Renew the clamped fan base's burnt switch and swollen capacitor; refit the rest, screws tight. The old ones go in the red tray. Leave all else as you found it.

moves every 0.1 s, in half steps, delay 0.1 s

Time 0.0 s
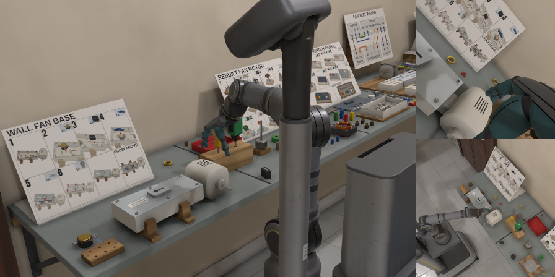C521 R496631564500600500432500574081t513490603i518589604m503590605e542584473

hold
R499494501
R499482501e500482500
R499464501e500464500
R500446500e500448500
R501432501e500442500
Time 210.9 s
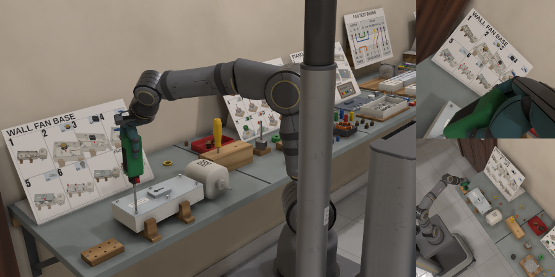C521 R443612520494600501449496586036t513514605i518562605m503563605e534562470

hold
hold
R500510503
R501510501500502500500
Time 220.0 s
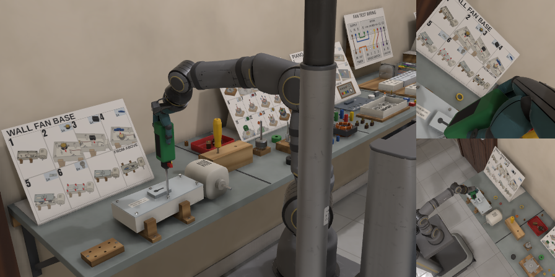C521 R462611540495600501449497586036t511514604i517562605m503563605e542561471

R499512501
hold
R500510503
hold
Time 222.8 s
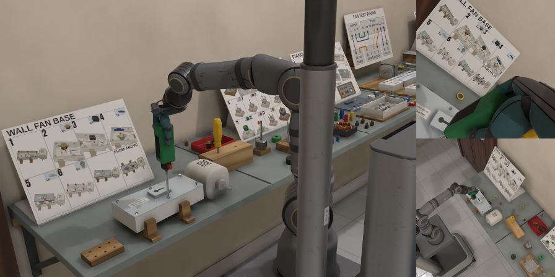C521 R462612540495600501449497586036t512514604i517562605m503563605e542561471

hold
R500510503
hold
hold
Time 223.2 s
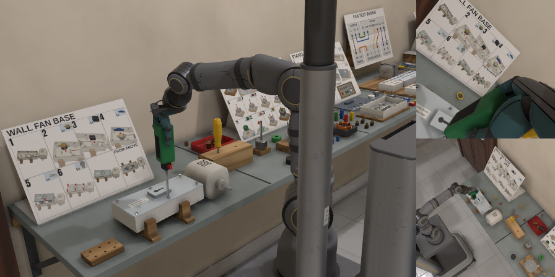C521 R461612540495600500450497586036t512514604i517562605m503563605e541561471

hold
hold
R500510503
hold
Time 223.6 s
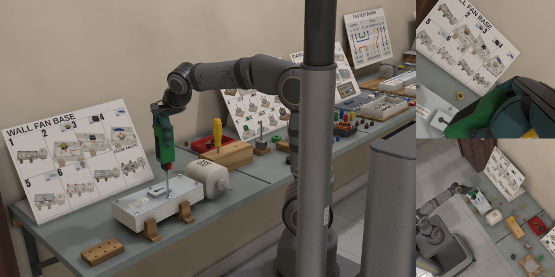C521 R461612540495600500450497586036t512514604i517562605m503563605e541561471

hold
R500510500
hold
R500510500
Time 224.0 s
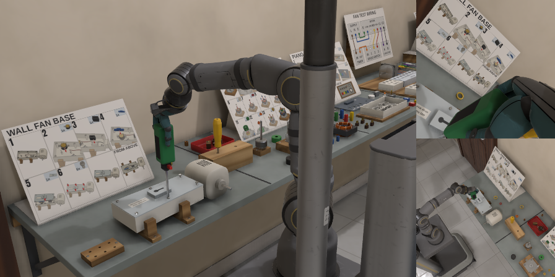C521 R461613540495600500450497586036t512514604i517562605m503563605e541561471

hold
R500510503
hold
R501510501500502500500
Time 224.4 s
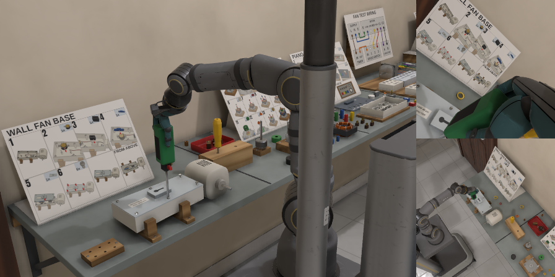C521 R461613540495600500450497586036t511514604i517562605m503563605e541561471

hold
hold
R500508503499502499500
Ri500479494m499486496
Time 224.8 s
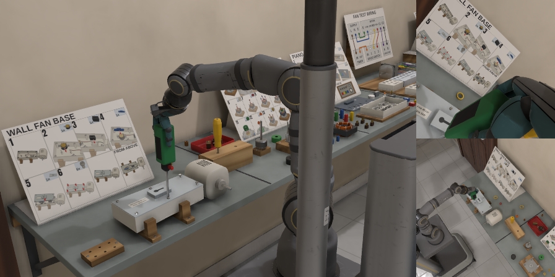C521 R461613539495600501450497586036t506514604i517561605m504564605e542561471

R502510504t511535489i500480494
Rt516535489i500482495
Rt521536489
hold
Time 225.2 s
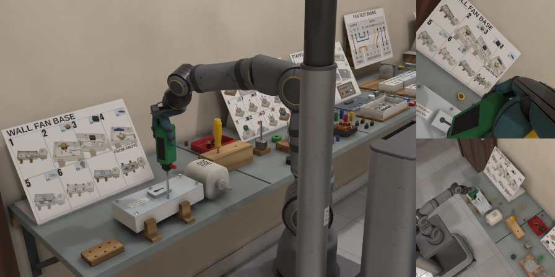C521 R461613539495600501449497586034t499514603i520558605m504565605e542561471

Rt524536488i497485495m498484495
R500498503500500500500
Rt525537487
Rt526537487i498484495
hold
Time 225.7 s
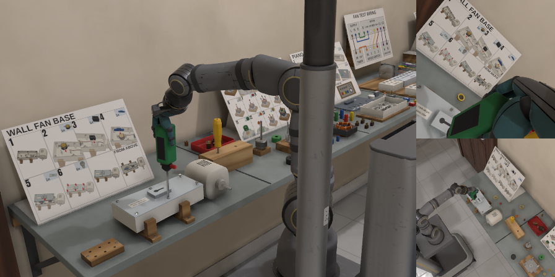C521 R461613539494600501447496585035t501514603i518558605m503564605e542561471

hold
R500500503500490500500
R500500503500474500500t523532491i498487497m499488497
R500500503500462500500t521527493i498490497m499489497
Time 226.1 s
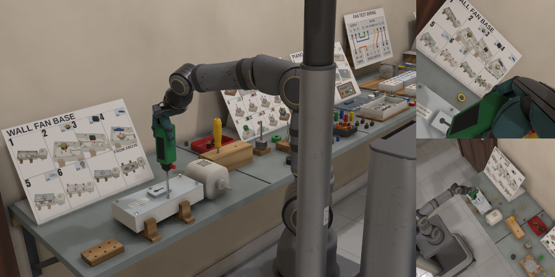C521 R461613539494600501444496583036t503513604i518559605m503564605e543561471

R499500501500456500500t519524495i498491498m499491498
R500500500501454501500t515522496i499491498
R499498501501452501500t513520496i499491498m500492498
R500498503501454501500t510518497i499491498m500493499
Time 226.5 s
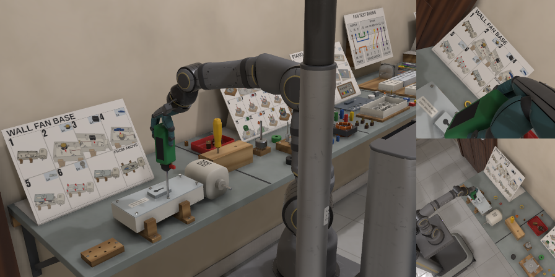C521 R461613539494600500425496566037t512513605i517562606m502563605e543561471

R500496503501458501500t508517497
R500492503501468501500t505516497m501495499
R501488501501478501500t502515497i500490498
R501488501t500515498
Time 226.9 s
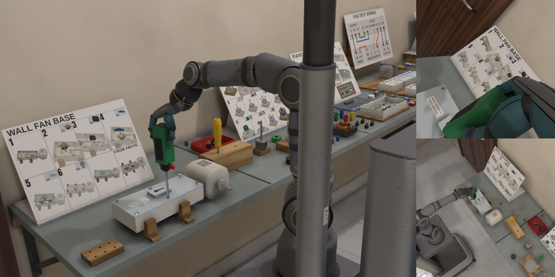C521 R461613539494600499413495548036t519513605i516563606m502562605e541562472

Rt498515498
Rt498514498
Rt497514498i501491499
hold
